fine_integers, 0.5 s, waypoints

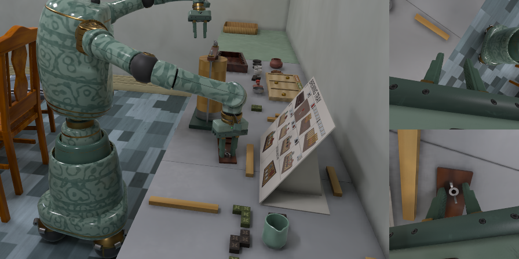R 534 -576 23, -1 0 -100, -99 -14 1, 30. L 600 186 266, 0 -38 -92, -100 0 1, 38. Base. Camera 181 -1569 618, 21 87 -44, 98 -21 4
53433,-57552,2321,23612,-20570,-154,3049,59987,18601,26573,20095,-20000,3905,3798,0,0,0

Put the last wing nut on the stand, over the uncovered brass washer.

53471,-57628,2207,23618,-20570,-135,49,59986,18623,26567,20093,-19998,3910,3848,-3,-4,-1
